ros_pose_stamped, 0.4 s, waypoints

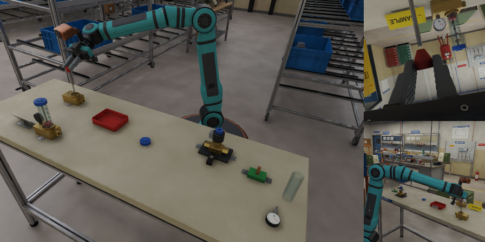R 400 -686 188, 86 -21 -46, 23 97 0, 23. Base. Camera 1328 -41 620, -82 -10 -57, -15 99 5
pose: {position: {x: 0.3997, y: -0.6863, z: 0.1875}, orientation: {x: 0.102, y: 0.849, z: -0.059, w: 0.516}}
gripper: {position: 0.0231}
base: {forward: 0.0000, left: 0.0000, turn_left: 0.000}

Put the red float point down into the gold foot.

pose: {position: {x: 0.3996, y: -0.6857, z: 0.1282}, orientation: {x: 0.102, y: 0.849, z: -0.060, w: 0.516}}
gripper: {position: 0.0174}
